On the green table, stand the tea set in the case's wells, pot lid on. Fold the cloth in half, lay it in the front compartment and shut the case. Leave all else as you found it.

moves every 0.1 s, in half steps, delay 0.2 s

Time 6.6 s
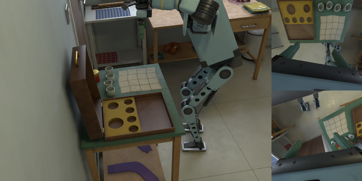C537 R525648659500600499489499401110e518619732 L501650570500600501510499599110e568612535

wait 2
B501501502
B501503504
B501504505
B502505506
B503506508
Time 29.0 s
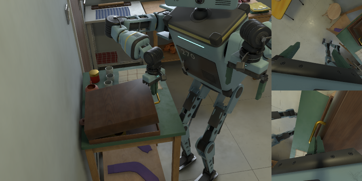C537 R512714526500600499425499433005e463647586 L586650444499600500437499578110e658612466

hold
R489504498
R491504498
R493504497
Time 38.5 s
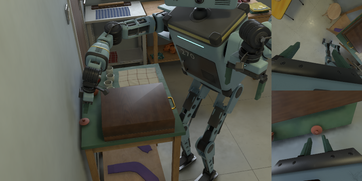C537 R422727515471596496513500401034e461658589 L586650443499600500437499578110e658612466

hold
hold
R502498498
hold
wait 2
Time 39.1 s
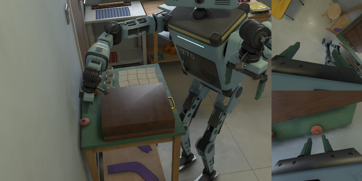C537 R423727515471596496513500401034e461658589 L586650443499600500437499578110e658612466

R490532500
R479560498
R479568498
R481556498
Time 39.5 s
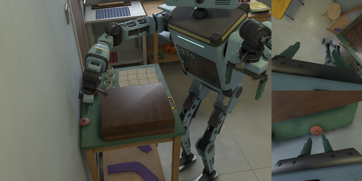C537 R420736515471596497513500401034e462662587 L586650444499600500437499578110e658612466

R487546499
R489532498
R495516497
R500506498
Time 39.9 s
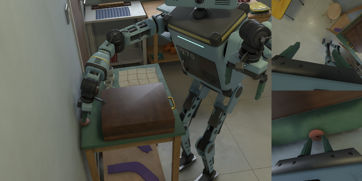C537 R417744515471596497513500401034e464668584 L586650444499600500437499578110e658612466

hold
R498500502500500500475
hold
hold
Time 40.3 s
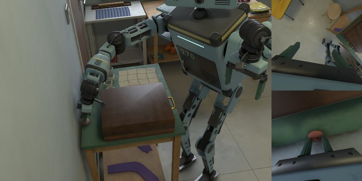C537 R417745515471596497513500401032e464669583 L586650443499600500437499578110e658612466

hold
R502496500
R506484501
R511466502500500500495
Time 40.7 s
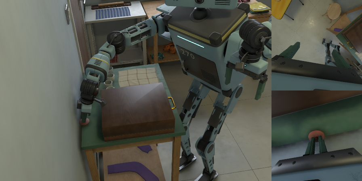C537 R417744515471596497513500401014e464669583 L586650443499600500437499578110e658612466

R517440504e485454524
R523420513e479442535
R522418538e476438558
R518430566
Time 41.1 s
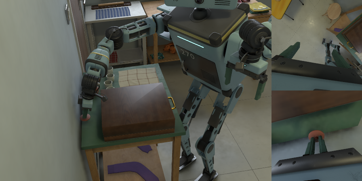C537 R421733516471596496513500401015e461660589 L586650443499600500437499578110e658612466

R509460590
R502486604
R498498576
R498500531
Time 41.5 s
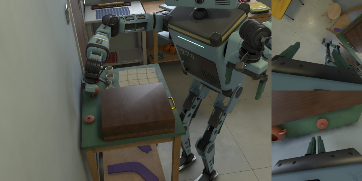C537 R423722536471596496513500401007e456652609 L586650444499600500437499578110e658612466

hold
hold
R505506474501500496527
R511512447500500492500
